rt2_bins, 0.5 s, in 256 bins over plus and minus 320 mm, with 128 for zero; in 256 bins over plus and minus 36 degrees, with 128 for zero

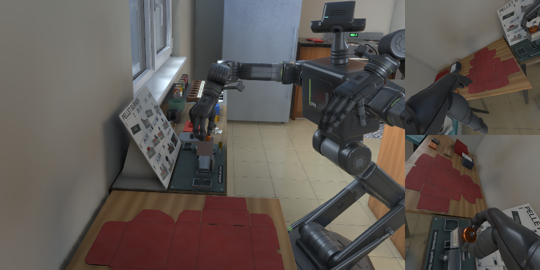R 567 19 170, -1 -1 -100, 76 65 -1, 32, tips 15 22 124, 24 69 125, 6 68 125, -10 43 56, -22 42 51. L 328 429 333, 0 0 -100, -100 0 0, 96, tips 15 12 123, 21 -106 124, 4 -106 125, -13 -107 122, -28 -104 102. Base. Camera 922 1155 630, -27 -89 -36, -96 28 2

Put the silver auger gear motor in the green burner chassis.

0 138 149 104 128 128 128 210 128 128 128 128 128 128 128 128 128 128 128 128 128 128 128 128 128 128 128 128 128 0 128 128 128 128 128 128 128 128 128 128 128 128 128 128 128 128 128 128
